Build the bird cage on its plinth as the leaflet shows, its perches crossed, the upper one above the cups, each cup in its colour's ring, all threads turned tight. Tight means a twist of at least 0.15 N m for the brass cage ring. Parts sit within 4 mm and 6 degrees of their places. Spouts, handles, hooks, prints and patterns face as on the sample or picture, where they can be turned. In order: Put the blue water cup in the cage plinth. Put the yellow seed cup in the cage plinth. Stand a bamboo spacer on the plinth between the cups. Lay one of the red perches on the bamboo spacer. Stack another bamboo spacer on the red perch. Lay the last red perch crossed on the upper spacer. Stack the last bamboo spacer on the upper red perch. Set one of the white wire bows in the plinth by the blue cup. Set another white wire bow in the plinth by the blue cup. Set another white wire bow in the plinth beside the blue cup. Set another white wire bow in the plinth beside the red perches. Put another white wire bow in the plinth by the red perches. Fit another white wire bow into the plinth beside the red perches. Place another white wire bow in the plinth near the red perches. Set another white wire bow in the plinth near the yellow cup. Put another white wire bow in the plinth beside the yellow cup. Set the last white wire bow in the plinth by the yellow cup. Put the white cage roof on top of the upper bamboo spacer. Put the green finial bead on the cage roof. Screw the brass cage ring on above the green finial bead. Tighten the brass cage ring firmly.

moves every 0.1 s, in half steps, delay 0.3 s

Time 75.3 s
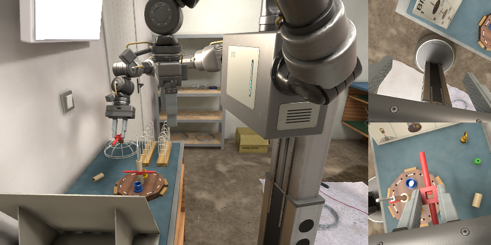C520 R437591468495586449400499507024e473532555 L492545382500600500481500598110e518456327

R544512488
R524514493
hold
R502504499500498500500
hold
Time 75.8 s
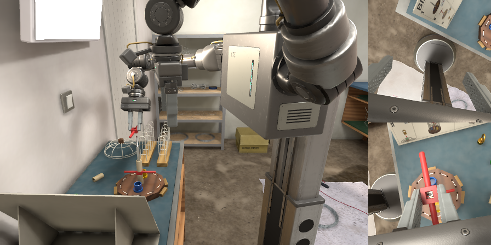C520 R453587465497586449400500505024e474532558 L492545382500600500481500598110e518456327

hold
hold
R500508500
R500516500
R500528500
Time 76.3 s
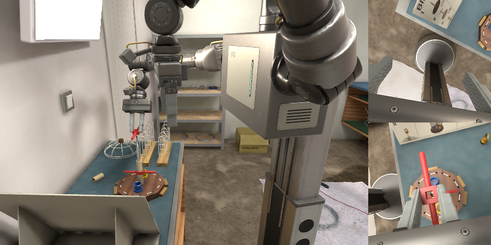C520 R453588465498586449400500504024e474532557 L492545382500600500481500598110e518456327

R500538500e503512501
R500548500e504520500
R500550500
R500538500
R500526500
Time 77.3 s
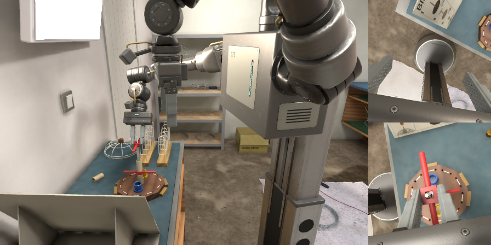C520 R453601465498586449400500504024e476539557 L492545382500600500481500598110e518456327

hold
R500502500
R500504500
R502508499
R502508499
R500508500
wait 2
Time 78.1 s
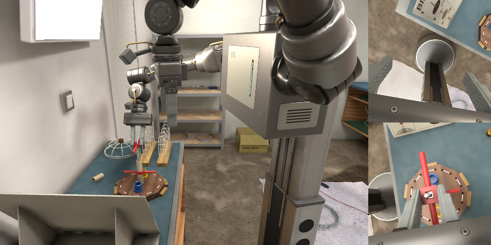C520 R453603465498586449400500504024e476540557 L492545382500600500481500598110e518456327

hold
R502516499
R502534499
R502554499
R500560500
R500554500
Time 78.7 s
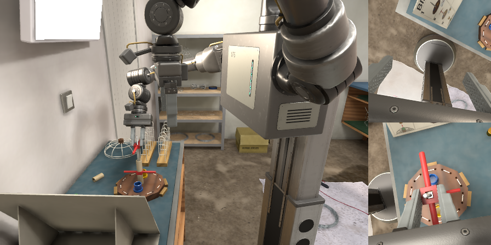C520 R453605465498586449400500504024e476541557 L492545382500600500481500598110e518456327

R500540500
R500524500
R500514500
R500504500
hold
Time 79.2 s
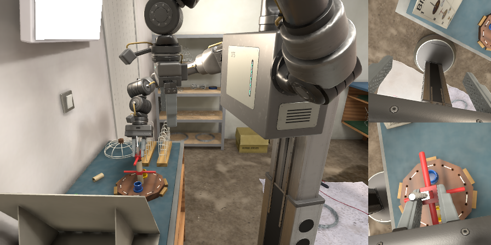C520 R453617465498586449400500504024e478548556 L492545382500600500481500598110e518456327

hold
R500500500500500500515
hold
hold
hold
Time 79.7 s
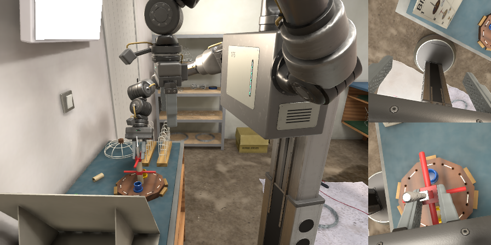C520 R453618465498586449400500504028e478548556 L492545382500600500481500598110e518456327

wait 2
R501484509
R498466520
R487456536498504501500
R472460547497508499500
R447478555493514500500
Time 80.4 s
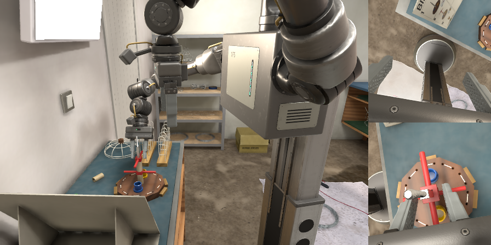C520 R453615466498586449400500504039e479546558 L492545382500600500481500598110e518456327

R426500551491518501500
R410526540488524503500
R402538526488526503500
R401548517488526503500
R402552512489526504500
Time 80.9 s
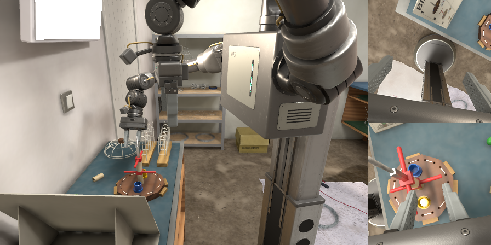C520 R439612478490583444401500517039e483543564 L492545382500600500481500598110e518456327

R406558510487526505500
R407562509487526505500
R412566509488526507500
R419572509490526506500
R435572509491524505500
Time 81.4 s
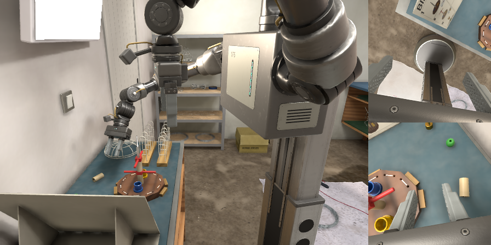C520 R415625481476576439407501537039e481552557 L492545382500600500481500598110e518456327

R453564507491520505500
R475548505496514505500
R488532503498508504500
hold
hold
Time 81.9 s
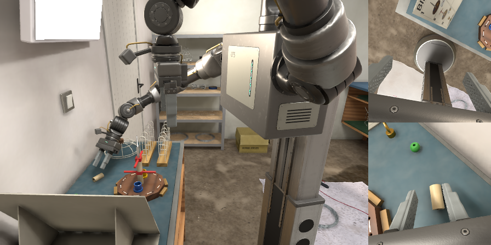C520 R401641483463570439415501553039e479563547 L492545382500600500481500598110e518456327

hold
R502516499
R502532499
R502546499
R500544500
R500534500
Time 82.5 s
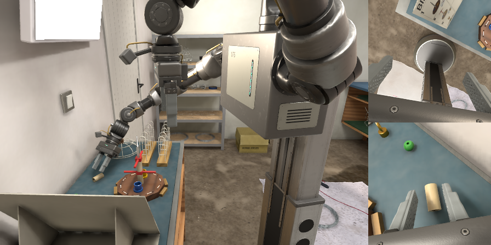C520 R400644483461570440416500554039e479566545 L492545382500600500481500598110e518456327

R500520500500502500500
R500508500
hold
R500500500
hold
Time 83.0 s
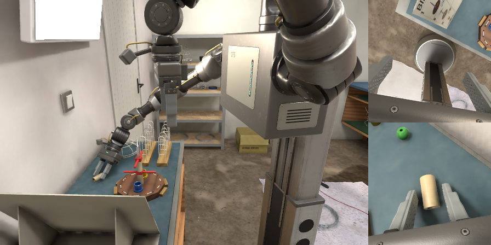C520 R400652483461569440416500555039e479569540 L492545382500600500481500598110e518456327

hold
R500500500500500500461
hold
hold
hold
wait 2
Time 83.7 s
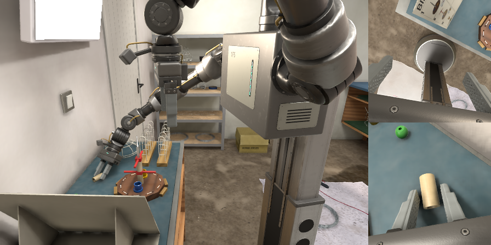C520 R400652483461570440416500555022e479569540 L492545382500600500481500598110e518456327

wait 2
R502484499503502498500
R503466501507506496500
R505450501511514491500
R510448501516520488500
R513446499519526484500
R520448498519526481500
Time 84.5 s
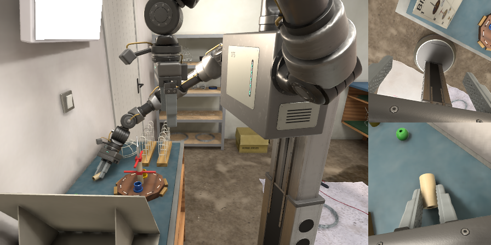C520 R401649484460572443418500557021e479566544 L492545382500600500481500598110e518456327

R526450496520528479500
R529452499520528479500
R533452497519528477500
R536452497518528475500
R538452498518528475500
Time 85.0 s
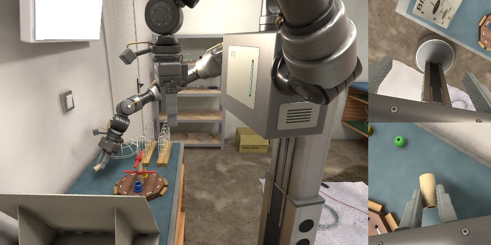C520 R405636483461585464433500574021e476558547 L492545382500600500481500598110e518456327

R539454500517528474500e462460464
R539456500514528473500e461454463
R540454501513528471500e460446461
R543454502513528471500e462438464
R543452502511528472500e464428468
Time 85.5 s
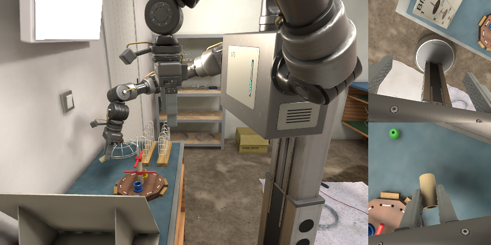C520 R414624483473595485452500588021e469549541 L492545382500600500481500598110e518456327

R543450505509528472500e469420472
R541448506508528470500e471408471
R541448506507530468500e475410471
R541448506505530469500e481418476
R540446501502528468500e488426477 Le500500500
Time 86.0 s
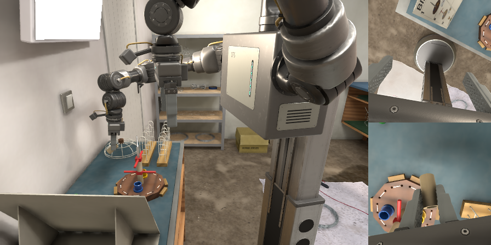C520 R424612484492600498474500596021e461532534 L492545382500600500481500598110e517456327

R538446498502528468500e490430480
R536446495500528469500e495440475
R536444490500530469500e497446483
R537444485499528471500e499454487
R537448480496528470500e500460488
